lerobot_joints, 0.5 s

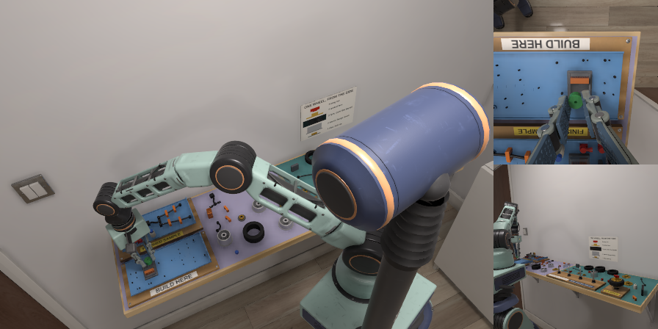R joints -27 52 17 63 -14 67 48, 545 364 76, -1 -1 -100, 9 100 -1, 20. Torso joints 356. Base. Camera -161 460 1005, 57 -43 -70, -68 -72 -11
{"j1.pos": -26.7, "j2.pos": 52.2, "j3.pos": 16.7, "j4.pos": 63.2, "j5.pos": -14.3, "j6.pos": 67.4, "j7.pos": 48.2, "grip.pos": 14, "t1.pos": 356.2, "forward.pos": 0.0, "left.pos": 0.0, "turn_left.pos": 0.0}

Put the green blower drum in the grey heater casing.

{"j1.pos": -27.2, "j2.pos": 53.1, "j3.pos": 16.6, "j4.pos": 62.2, "j5.pos": -14.3, "j6.pos": 67.0, "j7.pos": 48.5, "grip.pos": 7, "t1.pos": 356.2, "forward.pos": 0.0, "left.pos": 0.0, "turn_left.pos": 0.0}
